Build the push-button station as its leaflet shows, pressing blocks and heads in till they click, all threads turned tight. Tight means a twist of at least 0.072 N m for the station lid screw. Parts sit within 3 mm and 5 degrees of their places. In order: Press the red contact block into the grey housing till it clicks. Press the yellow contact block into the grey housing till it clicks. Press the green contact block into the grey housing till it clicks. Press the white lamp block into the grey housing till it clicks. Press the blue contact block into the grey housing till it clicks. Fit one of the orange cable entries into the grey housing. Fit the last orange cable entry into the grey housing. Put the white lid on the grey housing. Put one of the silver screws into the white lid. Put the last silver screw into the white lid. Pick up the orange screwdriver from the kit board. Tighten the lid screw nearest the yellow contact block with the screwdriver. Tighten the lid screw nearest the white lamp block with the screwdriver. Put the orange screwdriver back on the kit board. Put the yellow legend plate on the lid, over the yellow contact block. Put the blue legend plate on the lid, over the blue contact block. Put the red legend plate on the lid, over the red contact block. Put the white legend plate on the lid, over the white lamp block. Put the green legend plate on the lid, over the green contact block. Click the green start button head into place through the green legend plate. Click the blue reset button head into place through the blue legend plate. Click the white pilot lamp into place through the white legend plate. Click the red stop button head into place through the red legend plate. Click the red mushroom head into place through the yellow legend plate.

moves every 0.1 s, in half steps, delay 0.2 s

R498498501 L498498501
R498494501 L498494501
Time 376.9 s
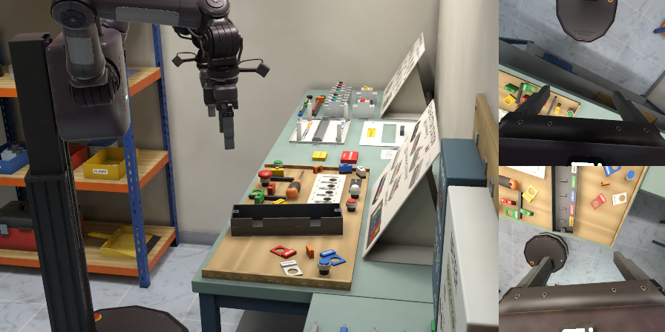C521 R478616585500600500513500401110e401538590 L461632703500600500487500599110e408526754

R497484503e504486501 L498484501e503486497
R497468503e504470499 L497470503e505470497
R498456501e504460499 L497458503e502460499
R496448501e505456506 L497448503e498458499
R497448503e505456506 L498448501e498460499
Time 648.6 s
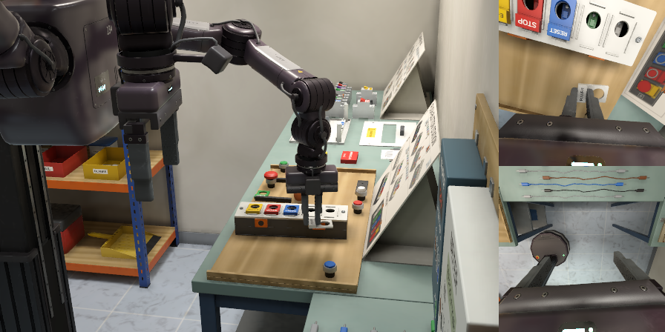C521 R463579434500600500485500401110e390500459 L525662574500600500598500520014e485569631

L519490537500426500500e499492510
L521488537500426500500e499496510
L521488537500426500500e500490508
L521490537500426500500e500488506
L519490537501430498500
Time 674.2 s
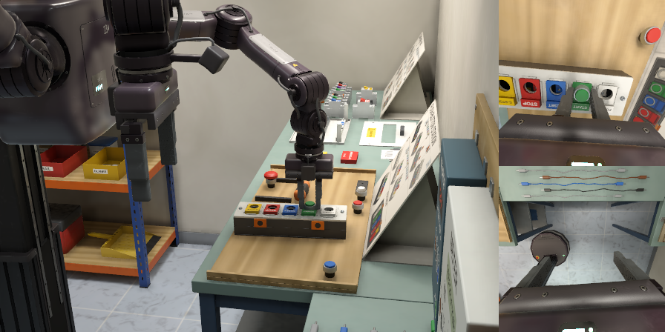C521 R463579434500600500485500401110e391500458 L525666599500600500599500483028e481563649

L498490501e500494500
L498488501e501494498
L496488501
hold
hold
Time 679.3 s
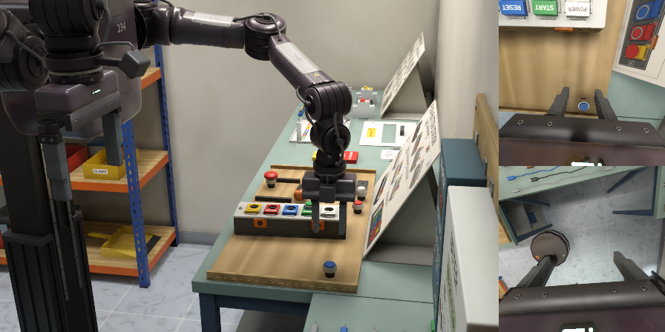C521 R441579436500600500467500406110e374500474 L531663553500600501598500478044e498567611

L498516477
L498518491
L498512499
hold
hold
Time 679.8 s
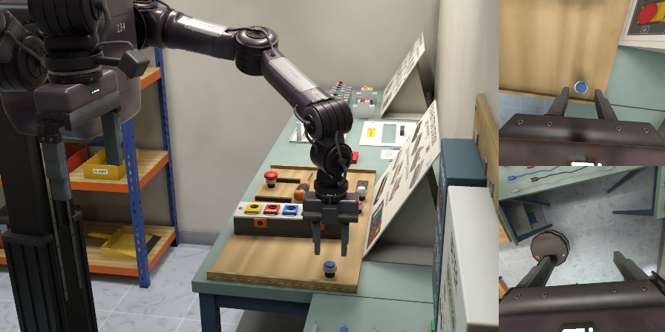C521 R441579437500600500467500406110e374500474 L530668543500600500598500482044e495570602

hold
L499498504
hold
L497506503500498500500
L494520505
L494530505
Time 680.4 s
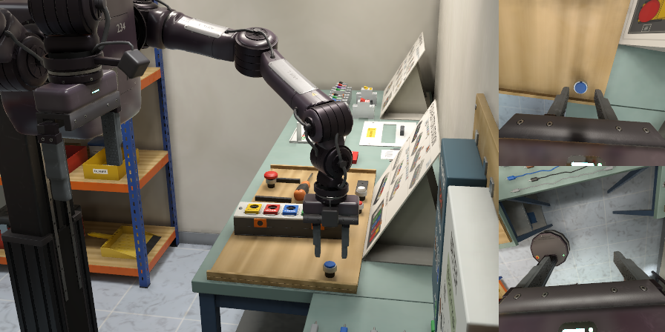C521 R441579437500600500467500406110e374500474 L530669543500600500598500483044e494571602

L496532505
L497524503
hold
hold
L497498503500500500460
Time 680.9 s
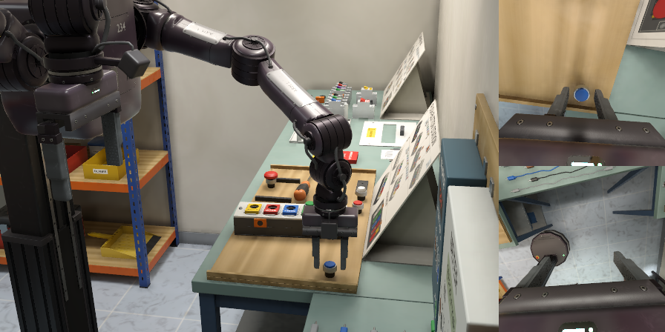C521 R441579437500600500467500406110e374500474 L530676543500600500599500483044e493575600

L497498503500500500460
L497498503500500500460
hold
hold
L496498505500500500466
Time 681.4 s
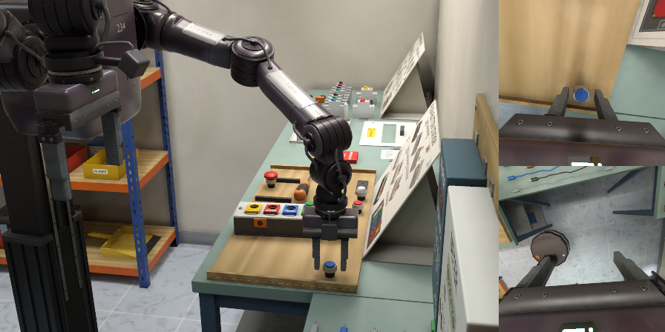C521 R441579437500600500467500406110e374500474 L530676543500600500599500483041e492575599

hold
L497498503
hold
hold
hold
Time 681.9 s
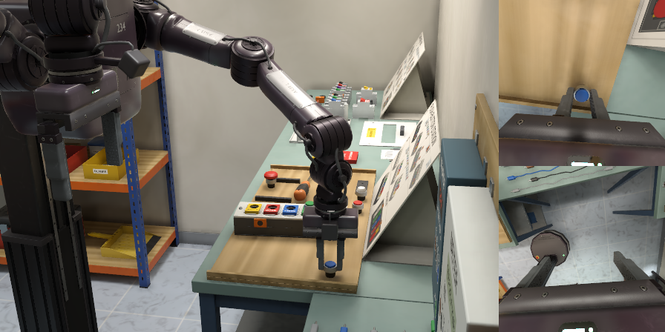C521 R441579437500600500467500406110e374500474 L530676543500600500599500483027e492575599

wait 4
L496498505
hold
L496498505
hold
hold
L496482505
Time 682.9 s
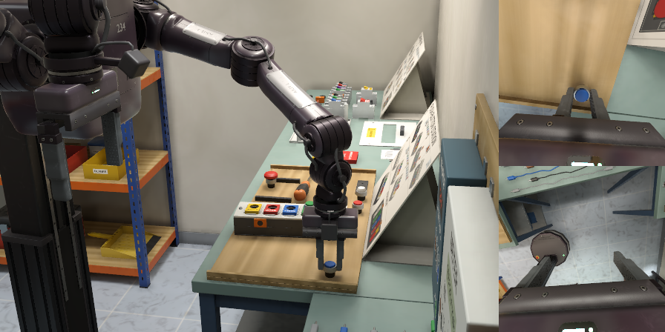C521 R441579437500600500467500406110e374500474 L530676543500600500599500483027e493575600

L496464507e510476509
L493456523e520468533
L485456546
L478460575
L472462598
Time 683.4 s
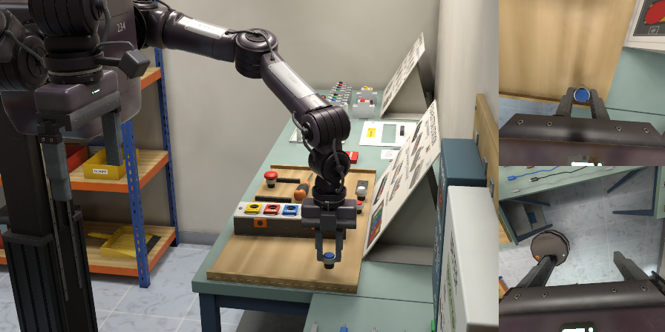C521 R441579436500600500467500406110e374500474 L529669546500600500599500483027e497568609

L466464611
L464464617
L462464618e492472616
L462466616e481472611
L465474608e470484604
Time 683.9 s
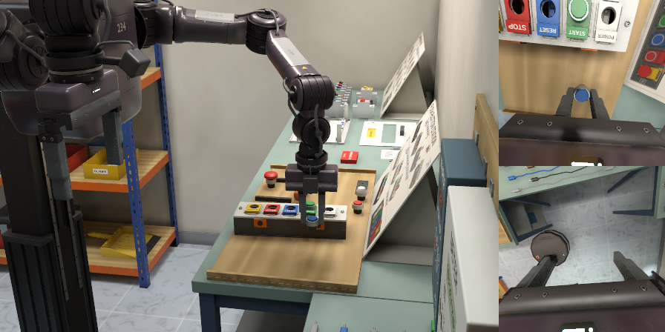C521 R441579437500600500467500406110e374501475 L521659574501600500599499483027e500561644

L470486597e469486587
L476500576
L485508552
L492520527
L495530511
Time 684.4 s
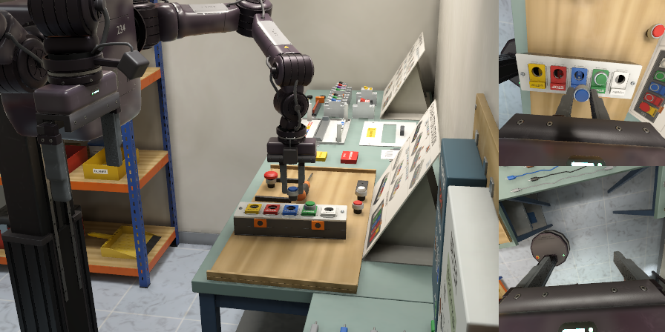C521 R441578437500600500467500406110e375501475 L514655601500600500599500483027e492559666

L499518504
hold
L498500501
hold
hold
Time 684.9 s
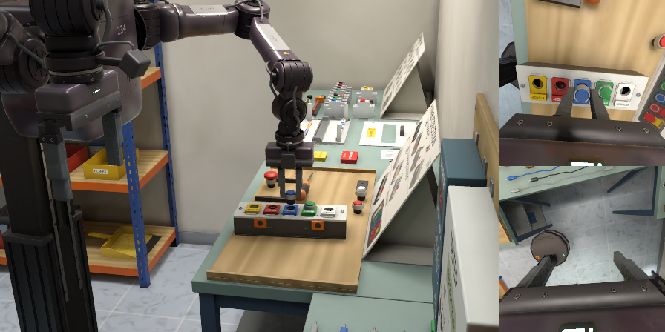C521 R441579437500600500467500406110e375501475 L513659602500600500599500483027e492560666

hold
L501498498
hold
hold
hold
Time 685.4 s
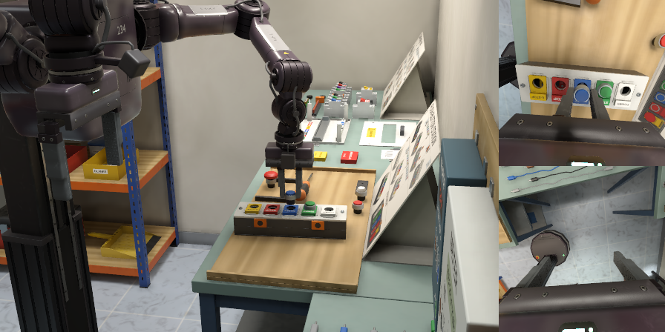C521 R441579437500600500467500406110e375501475 L513659602500600500599500483027e492560666

L499508502
L500518500
L498522499
L498524501
L499524502
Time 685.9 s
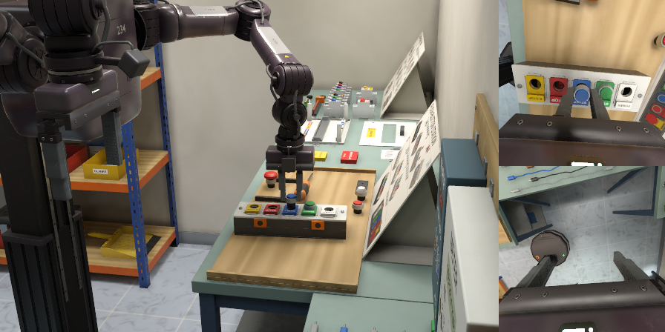C521 R441579437500600500467500406110e375501475 L513662601500600500599500483027e492562665

L499526502498500499500
L499528502
L499534504
L499530504
L499526504
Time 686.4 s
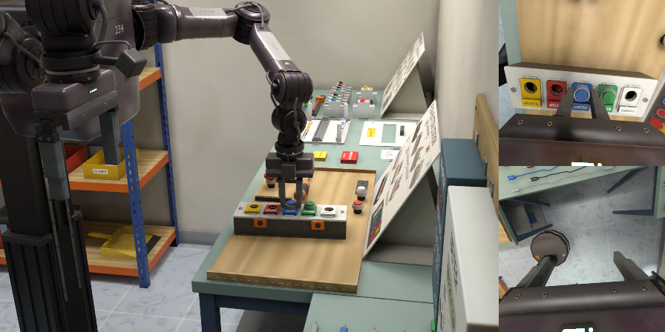C521 R440579437500600500467500406110e375501475 L513666601501600500599499483027e493564664

L497514503
L497504503
L497496503
L499490502500502500500
L498488501
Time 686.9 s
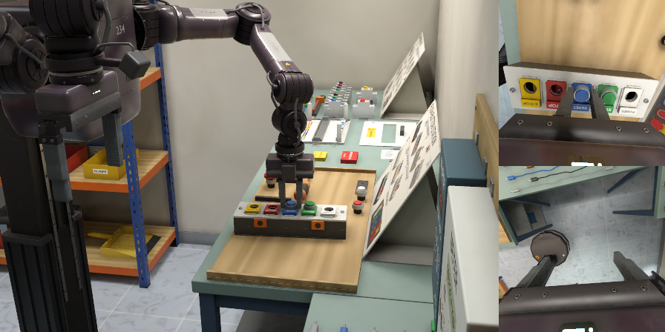C521 R441579437500600500467500406110e375501475 L514666601500600500599500483027e492564665

L496490501
hold
hold
hold
L500502500
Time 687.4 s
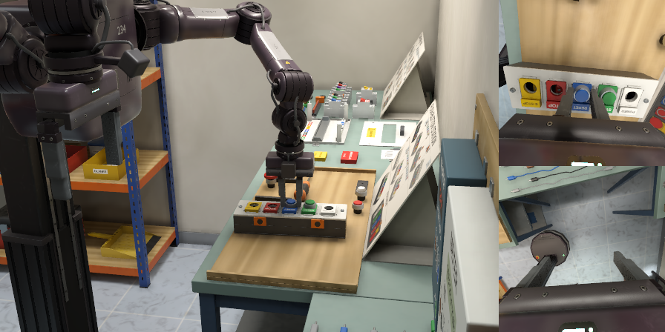C521 R441579437500600500467500406110e374501475 L513665601500600500598500482027e492563665

L498508501500500500510
L498506501500500500507
hold
hold
L499498502
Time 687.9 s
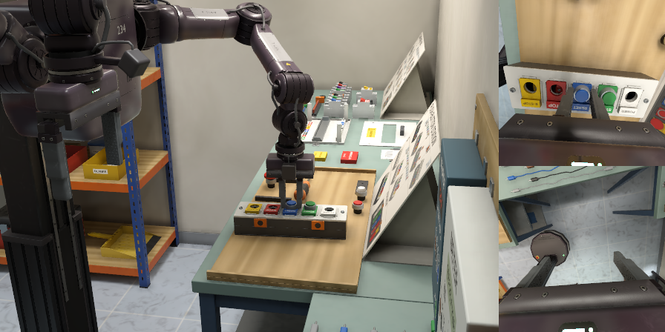C521 R441579437500600500467500406110e374501475 L513666601500600500598500482034e492564664

L499482504
L501466504500500500510
L511462512
L526468524
L550484544e495482511
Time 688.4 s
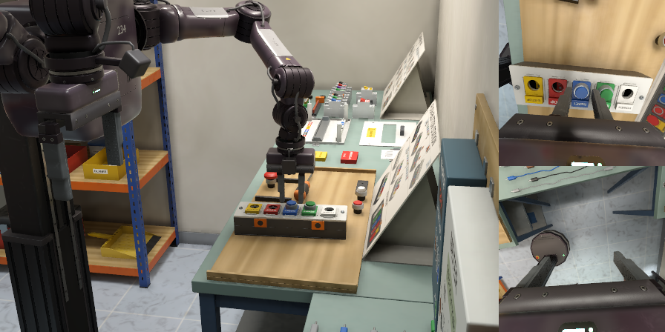C521 R441579437500600500467500406110e375501475 L516660603500600500598500482040e492562666

L572500560
L589506574
L595510582
L599512583
L598512580
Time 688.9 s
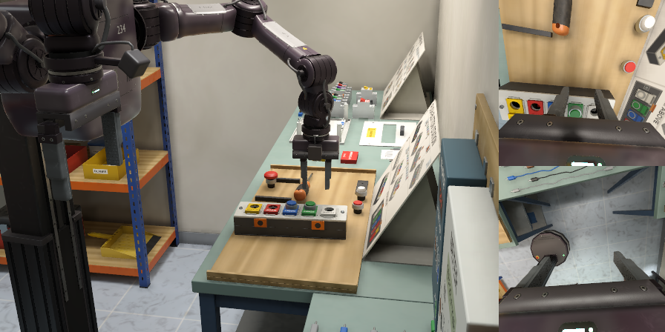C521 R441579437500600500467500406110e375501475 L536660619500600500598500483044e490559669

L592510577
L584510570
L566510554
L543510537
L523512521
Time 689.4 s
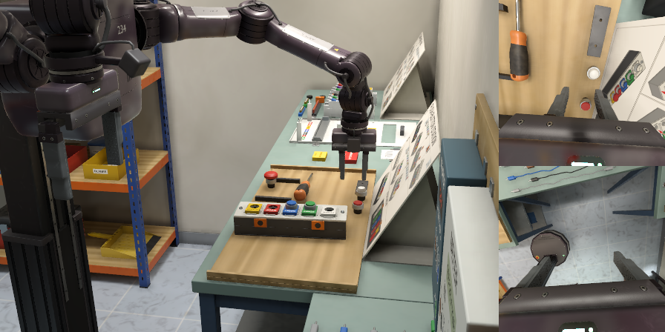C521 R441579437500600500467500406110e374501475 L560664638499600500598501482044e495563659

L509516511
L501510504
L498504501
hold
hold
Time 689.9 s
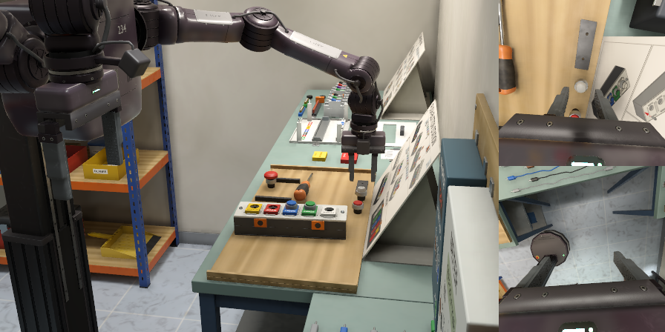C521 R441579437500600500467500406110e374501475 L564667641500600500598500482044e497566654

hold
hold
L496498501
hold
L496496501
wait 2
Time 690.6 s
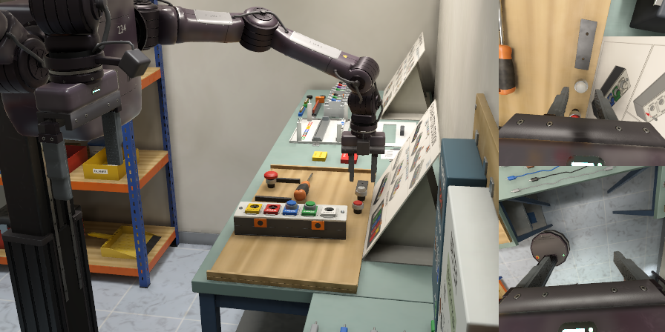C521 R441579437500600500467500406110e374501475 L563667641500600500598500482044e496566655

hold
L496510501
L494520500
L494528498
L496532499
L496530499
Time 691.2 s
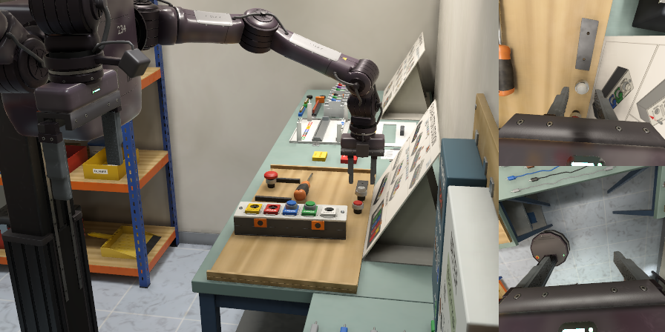C521 R441579437500600500467500406110e374501475 L563670641500600500598500482044e497568653

L498522501
hold
L496502501
L498498501498500499460
L496498501500500500460
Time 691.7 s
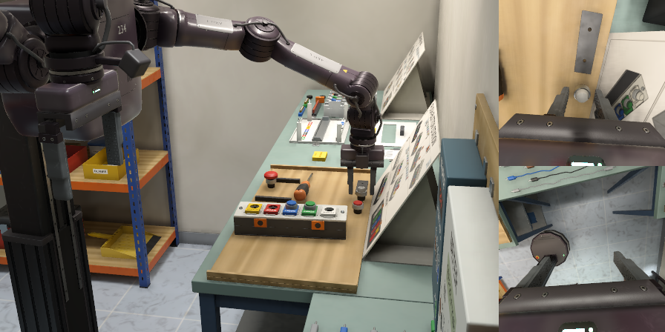C521 R441579437500600500467500406110e374501475 L563676640500600500598500482044e497571651

L496498501500500500460
hold
hold
L498498501500500500465
hold
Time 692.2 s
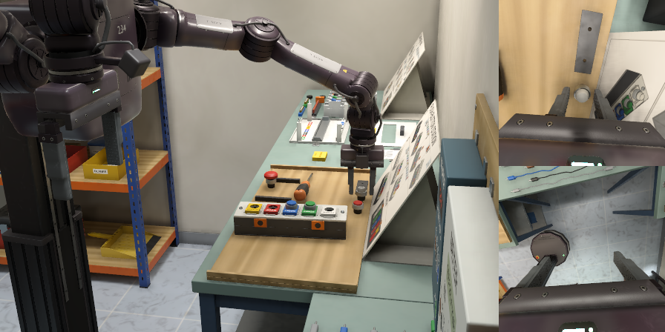C521 R441579437500600500467500406110e374501475 L563676640500600500598500482029e497571651

L496498501
hold
hold
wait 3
L496480501e501484502
L495462496
